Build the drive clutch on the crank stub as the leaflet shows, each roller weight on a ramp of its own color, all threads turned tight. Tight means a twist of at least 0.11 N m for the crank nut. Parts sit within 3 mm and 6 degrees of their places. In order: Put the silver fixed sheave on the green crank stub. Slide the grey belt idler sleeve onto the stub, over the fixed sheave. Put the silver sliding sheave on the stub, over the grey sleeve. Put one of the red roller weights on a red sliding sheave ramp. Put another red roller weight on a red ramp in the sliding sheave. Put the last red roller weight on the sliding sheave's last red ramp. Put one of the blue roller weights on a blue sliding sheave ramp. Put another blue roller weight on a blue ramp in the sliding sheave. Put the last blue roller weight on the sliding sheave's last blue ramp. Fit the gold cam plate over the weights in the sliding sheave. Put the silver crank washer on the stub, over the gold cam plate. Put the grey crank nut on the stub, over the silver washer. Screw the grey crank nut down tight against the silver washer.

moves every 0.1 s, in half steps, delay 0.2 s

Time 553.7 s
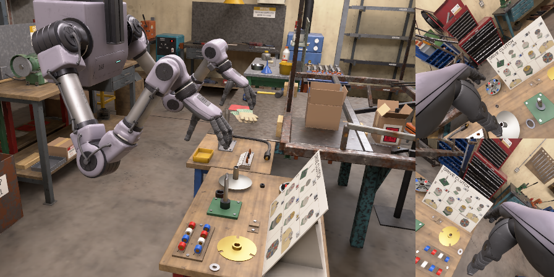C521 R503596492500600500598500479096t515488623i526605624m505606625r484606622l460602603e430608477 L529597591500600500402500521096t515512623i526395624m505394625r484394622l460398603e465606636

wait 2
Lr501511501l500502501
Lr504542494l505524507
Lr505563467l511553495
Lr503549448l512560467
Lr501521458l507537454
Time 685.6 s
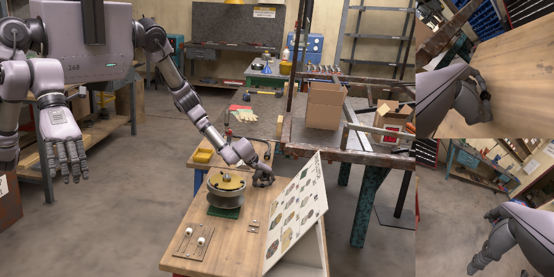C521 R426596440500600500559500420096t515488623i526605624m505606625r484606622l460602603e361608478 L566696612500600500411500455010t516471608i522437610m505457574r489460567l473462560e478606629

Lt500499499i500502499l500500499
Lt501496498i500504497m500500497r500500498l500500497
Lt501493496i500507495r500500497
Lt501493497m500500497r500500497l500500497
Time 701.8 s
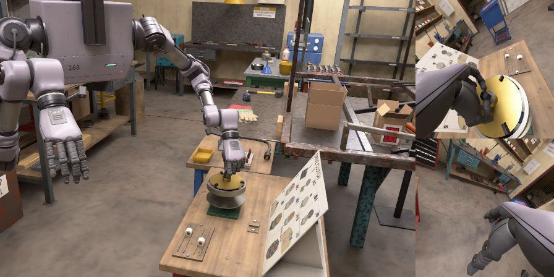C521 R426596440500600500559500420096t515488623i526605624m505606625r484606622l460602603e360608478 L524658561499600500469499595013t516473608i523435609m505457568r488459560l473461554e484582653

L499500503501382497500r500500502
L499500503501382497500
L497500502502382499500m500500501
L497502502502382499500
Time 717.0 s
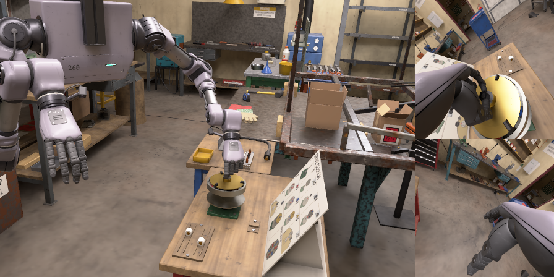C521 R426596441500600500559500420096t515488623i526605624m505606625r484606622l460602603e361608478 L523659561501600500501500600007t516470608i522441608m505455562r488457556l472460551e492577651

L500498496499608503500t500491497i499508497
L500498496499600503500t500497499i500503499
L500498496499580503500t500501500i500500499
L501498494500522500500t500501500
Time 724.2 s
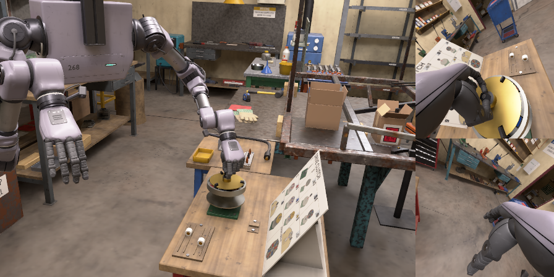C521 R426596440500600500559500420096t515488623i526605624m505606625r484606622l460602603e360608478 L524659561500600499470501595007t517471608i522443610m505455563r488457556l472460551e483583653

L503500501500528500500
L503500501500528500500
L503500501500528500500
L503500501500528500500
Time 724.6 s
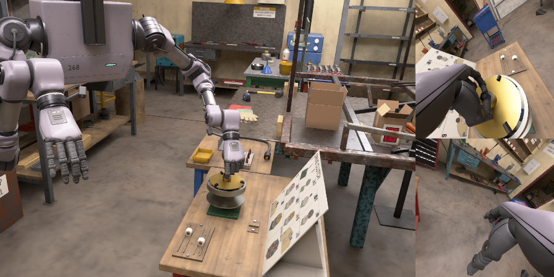C521 R426596440500600500559500420096t515488623i526605624m505606625r484606622l460602603e361608478 L524659561500600500489500599007t517471608i522443610m505455563r488457556l472460551e489579652

L500500500500498500500
hold
hold
L503500501
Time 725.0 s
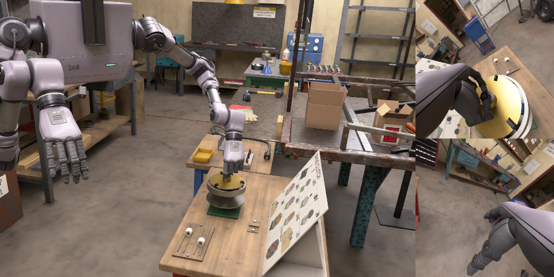C521 R426596440500600500559500420096t515488623i526605624m505606625r484606622l460602603e360608478 L523659561500600500500500600007t517471608i522443610m505455563r488457556l472460551e492577651

hold
L503500501500502500500
L503500501500508500500
L506500501502518499500
L506500501502526499500
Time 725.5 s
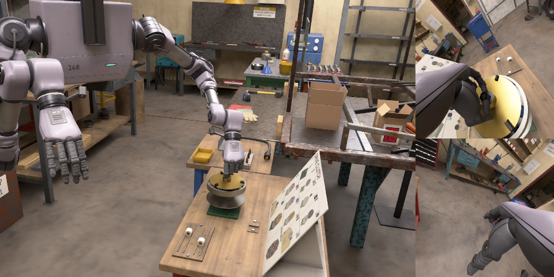C521 R426596440500600500559500420096t515488623i526605624m505606625r484606622l460602603e360608478 L523659561500600499497501600007t516471608i522443610m505455563r488457556l472460551e491577651

L504500502502528499500
L503500501500528500500
L501500502500496500500
L501500502
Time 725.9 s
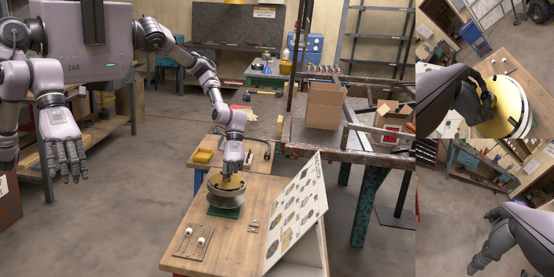C521 R426596440500600500559500420096t515488623i526605624m505606625r484606622l460602603e360608478 L524659560500600500512500599008t518471608i522442610m505455563r488457556l472460551e495576649

Lt499480490i499519486
hold
hold
Lt499485493i499515490
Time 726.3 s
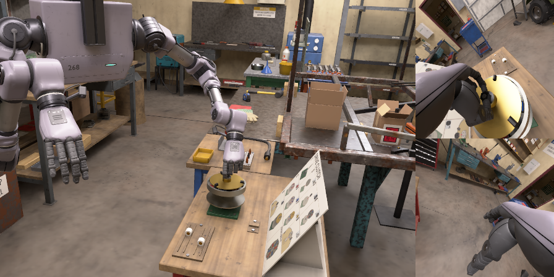C521 R426596440500600500559500420096t515488623i526605624m505606625r484606622l460602603e361608478 L524659561500600500509500600008t517471608i522442610m505455563r488457556l472460551e494576650

Lt500495498i500506497
Lt500501500i500500501
Li500499500
Lt500501500i500499500
Lt500501500i500499499
Lt500503500i500497500
Lt500504500i501494499m500501503r500501503l500501502
Lt499502500i501494499m500501506r500502506l500501504
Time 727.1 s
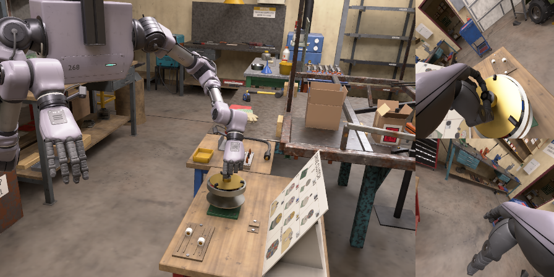C521 R426596440500600500559500420096t515488623i526605624m505606625r484606622l460602603e361608478 L524659561500600500510500600011t517473609i522440610m505455563r488457556l472460551e494576650

Lt499499500i501497499m500500507r500503506l500501505
Lt499497500m500500506r500501506l500501505
Lt499497500m500500505r500500504l500501504
Lm500500504r500500503l500501503
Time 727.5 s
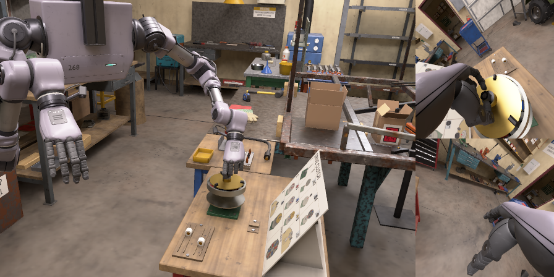C521 R426596440500600500559500420096t515488623i526605624m505606625r484606622l460602603e361608478 L524659561500600500510500600015t516475609i523434609m505456569r489460562l473461555e494576650

Lr500500502
Lm500500501l500500501
L500498500t500502500i500498500
L500488500
L497476499
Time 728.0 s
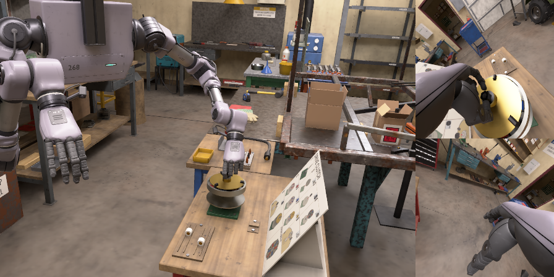C521 R426596440500600500559500420096t515488623i526605624m505606625r484606622l460602603e361608478 L524659561500600500510500600013t516473609i523434609m505456574r489460566l473462559e494576650

L484470493
L462464481
L432458467
L412452458t500502500i500499500
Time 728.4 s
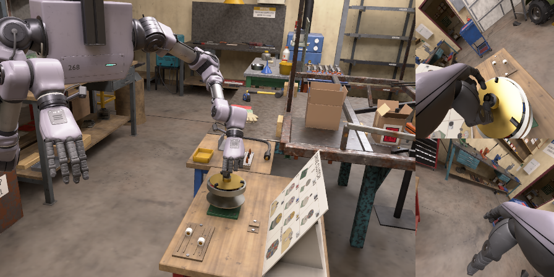C521 R426596440500600500559500420096t515488623i526605624m505606625r484606622l460602603e360608478 L523655560501600500510500600015t515475609i523432609m505456574r489460566l473462559e498569650

L416456460t500505500i500495500
L439468470t500508500i501492500
L470484486
L490494495
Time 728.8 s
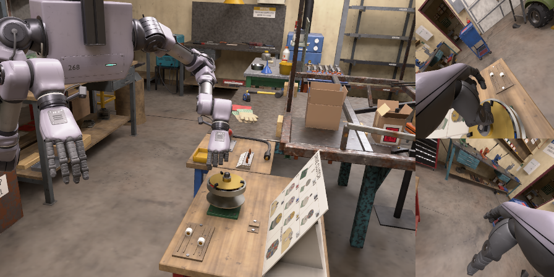C521 R426596440500600500559500420096t515488623i526605624m505606625r484606622l460602603e361608478 L507646553501600500510500600018t515477609i523431610m505456574r489460566l473462559e492574652

hold
hold
hold
hold
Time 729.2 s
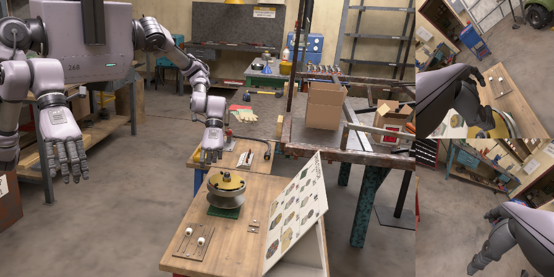C521 R426596440500600500559500420096t515488623i526605624m505606625r484606622l460602603e361608478 L503644551501600500510500600028t515483609i524424610m505456574r489460566l473462559e487579652

hold
hold
hold
hold
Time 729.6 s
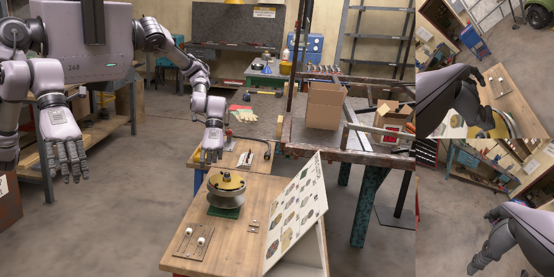C521 R426596440500600500559500420096t515488623i526605624m505606625r484606622l460602603e361608478 L503644551500600500510500600028t515483609i524424610m505456574r489460566l473462559e488579652

hold
hold
hold
hold
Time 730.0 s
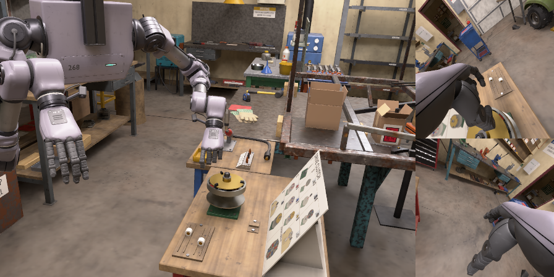C521 R426596440500600500559500420096t515488623i526605624m505606625r484606622l460602603e360608478 L503644551500600500510500600028t515483609i524424610m505456574r489460566l473462559e488579652

done
